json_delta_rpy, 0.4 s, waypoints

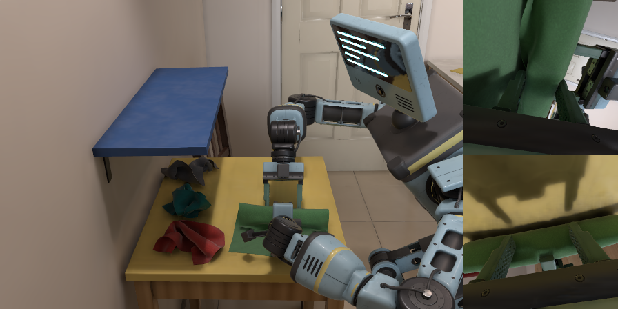R 517 101 39, 3 58 -82, -100 5 0, 75. L 519 149 37, -4 -92 -38, -3 -38 93, 41. Base. Camera 561 1156 715, 8 -90 -44, -100 -6 -5

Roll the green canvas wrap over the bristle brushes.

{"right": {"position": {"x": -0.3, "y": 3.5, "z": 3.5}, "rotation": {"roll": 0.1, "pitch": -0.1, "yaw": 0.0}}, "left": {"position": {"x": 0.0, "y": 0.0, "z": 0.1}, "grip": 0.36}}
